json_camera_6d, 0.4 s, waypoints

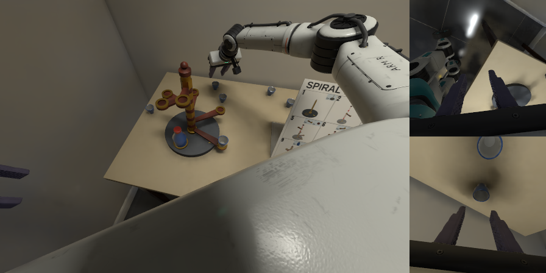R 61 -321 746, -15 4 99, -96 24 -16, 53. L -366 97 278, 27 43 86, -36 -78 50, 47. Base. Head -23 57. Camera 545, 0 -54 -84
{"right": {"position": [0.061, -0.321, 0.746], "rotation": [0.246, 0.969, -0.001, -0.957, 0.243, -0.159], "gripper": 0.053}, "left": {"position": [-0.366, 0.097, 0.278], "rotation": [-0.890, 0.451, 0.060, -0.363, -0.783, 0.504], "gripper": 0.047}, "base": [0.000, 0.000, 0.000], "head": [-0.400, 1.000]}

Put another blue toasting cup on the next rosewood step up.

{"right": {"position": [0.059, -0.291, 0.789], "rotation": [0.246, 0.969, -0.001, -0.957, 0.243, -0.159], "gripper": 0.053}, "left": {"position": [-0.366, 0.097, 0.278], "rotation": [-0.890, 0.451, 0.060, -0.363, -0.784, 0.504], "gripper": 0.047}, "base": [0.000, 0.000, 0.000], "head": [-0.399, 1.000]}
